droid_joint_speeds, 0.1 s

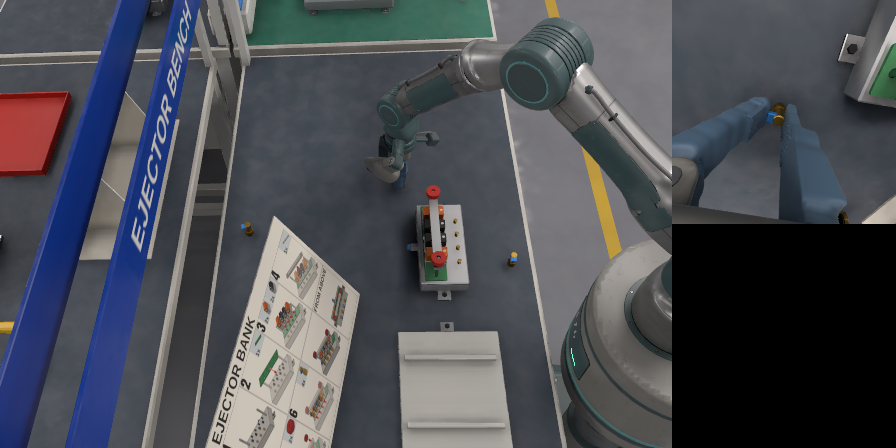R joints 32 54 86 0 40 -34, 559 -336 28, 0 0 -100, -3 100 0, 19. Torso joints 269. Base. Camera 469 581 1227, 15 -54 -83, -98 -18 -6

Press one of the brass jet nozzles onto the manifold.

[0.00, -0.08, 0.02, 0.00, 0.06, 0.00, 0.89, 0.000, 0.000, 0.000, 0.00]
